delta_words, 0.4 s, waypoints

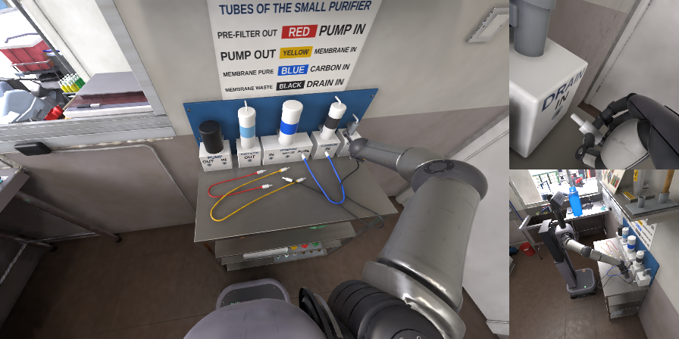R 448 573 510, -5 92 38, 99 0 14, 1, tips 16 31 89, 15 51 91, 5 38 53, -9 36 47. Base. Head -8 52. Camera 607, 0 79 61, 100 0 0

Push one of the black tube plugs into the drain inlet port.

R left 2 down 1 away 3 tipaway 0 close 1t501515491i503486492m500500501r500500501 B500500500 E500500
